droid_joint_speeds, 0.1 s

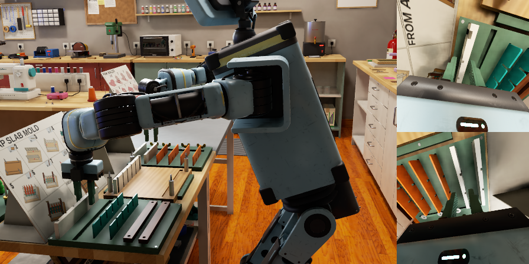R joints 101 54 -89 102 -98 83 -42, 496 -297 77, 1 1 -100, 100 -1 1, 26. L joints 109 36 -106 86 -92 71 -39, 543 218 32, 0 0 -100, -100 0 0, 28. Torso joints 446. Base. Camera -27 1306 555, 19 -95 -26, -98 -19 -2

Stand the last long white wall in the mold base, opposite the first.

[0.00, 0.00, 0.00, 0.00, 0.00, 0.00, 0.00, 0.76, 0.00, 0.00, 0.00, 0.00, 0.00, 0.00, 0.00, 1.00, 0.000, 0.000, 0.000, 0.00]
